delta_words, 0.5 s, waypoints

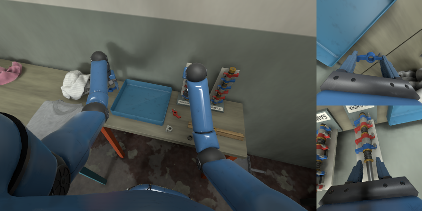R 177 542 566, 17 70 69, -97 0 24, 39. L -291 702 614, 0 100 0, -93 0 -37, 67. Base. Camera 756, 0 82 57, 100 0 0

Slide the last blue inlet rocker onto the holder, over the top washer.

R left 16 down 4 near 55 ccw 5 open 10 L left 12 near 40 cw 59 close 6 B500500500
